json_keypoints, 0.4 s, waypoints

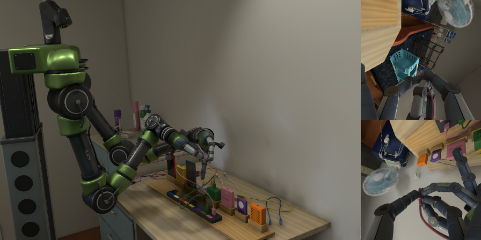R 537 -236 281, 74 -38 -55, 28 92 -27, 52, tips 0 -13 143, 12 104 128, -12 9 143. L 556 -230 273, -15 -91 -38, 27 -41 87, 50, tips 0 14 150, 12 -103 128, -12 -3 143. Base. Camera 161 -1550 748, 21 95 -23, 97 -23 -5
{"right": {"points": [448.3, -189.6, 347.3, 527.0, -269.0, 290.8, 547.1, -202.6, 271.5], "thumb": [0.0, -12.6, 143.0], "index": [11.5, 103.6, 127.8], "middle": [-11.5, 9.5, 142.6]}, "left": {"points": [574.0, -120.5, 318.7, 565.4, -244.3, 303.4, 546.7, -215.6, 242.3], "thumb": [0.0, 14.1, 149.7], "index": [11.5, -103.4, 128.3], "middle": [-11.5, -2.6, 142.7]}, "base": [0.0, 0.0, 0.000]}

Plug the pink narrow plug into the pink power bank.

{"right": {"points": [447.7, -189.6, 347.8, 528.3, -262.3, 289.3, 544.5, -209.6, 274.1], "thumb": [0.0, 0.0, 137.0], "middle": [-11.5, -11.8, 131.0]}, "left": {"points": [574.3, -120.1, 318.2, 569.5, -249.3, 314.6, 543.6, -209.9, 230.3], "thumb": [0.0, 27.9, 147.8], "index": [11.5, -104.0, 128.5], "middle": [-11.5, -27.6, 147.0]}, "base": [-0.1, 0.0, 0.000]}
